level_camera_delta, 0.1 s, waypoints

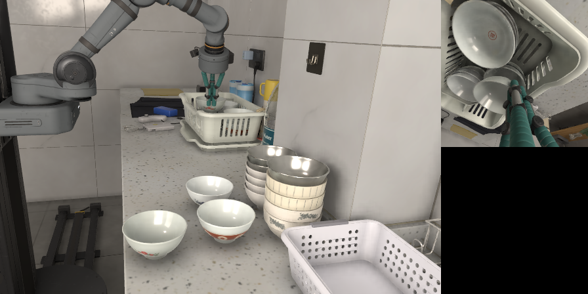R -22 239 1246, -2 93 37, 5 37 -93, 6. Camera 394, 1 31 95, 100 -5 0

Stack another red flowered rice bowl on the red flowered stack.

R500529500500501499494
